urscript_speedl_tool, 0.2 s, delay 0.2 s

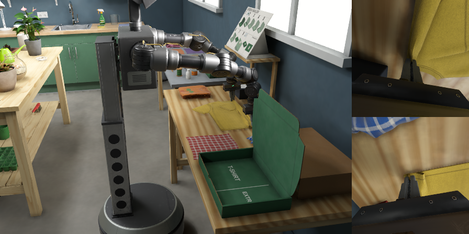R 425 816 1710, 9 100 1, -98 9 -15, 3. L 363 816 2097, 9 100 2, -98 9 -16, 4. Base. Camera 1658, -1 41 91, 100 2 0

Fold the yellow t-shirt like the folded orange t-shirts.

speedl(in_tool([0.000, -0.027, -0.022, 0.17, 0.00, 0.00]), a=5) # right
rq_move(255) # right
speedl(in_tool([0.001, -0.027, -0.024, 0.15, 0.00, 0.00]), a=5) # left
rq_move(255) # left
set_base([0.000, 0.000, 0.00])
